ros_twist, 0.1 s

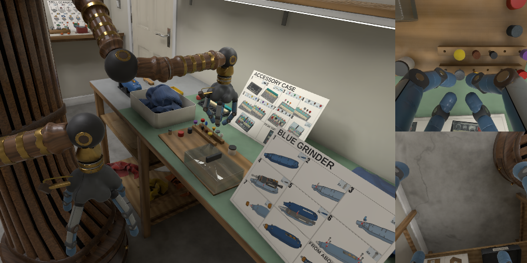R 503 -304 56, 0 0 -100, 0 100 0, 195, tips 0 -110 179, 109 0 179, 0 109 179, -109 0 179. L 665 328 106, 0 0 -100, -99 -12 0, 27, tips 0 23 179, 24 0 179, 0 -23 179, -23 0 178. Base. Camera 903 -734 663, -26 83 -50, 94 34 7

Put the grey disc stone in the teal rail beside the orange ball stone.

right_twist: {linear: {x: 0.000, y: 0.000, z: 0.000}, angular: {x: 0.00, y: 0.00, z: 0.00}}
right_gripper: {position: 0.195}
right_thumb: {thumb_x: 0.000, thumb_y: 0.000, thumb_z: 0.000}
right_index: {index_x: 0.000, index_y: 0.000, index_z: 0.000}
right_middle: {middle_x: 0.000, middle_y: 0.000, middle_z: 0.000}
right_ring: {ring_x: 0.000, ring_y: 0.000, ring_z: 0.000}
left_twist: {linear: {x: 0.002, y: -0.007, z: -0.056}, angular: {x: 0.00, y: 0.00, z: 0.00}}
left_gripper: {position: 0.027}
left_thumb: {thumb_x: 0.000, thumb_y: 0.000, thumb_z: 0.000}
left_index: {index_x: 0.000, index_y: 0.000, index_z: 0.000}
left_middle: {middle_x: 0.000, middle_y: 0.000, middle_z: 0.000}
left_ring: {ring_x: 0.000, ring_y: 0.000, ring_z: 0.000}
cmd_vel: {linear: {x: 0.000, y: 0.000}, angular: {z: 0.00}}
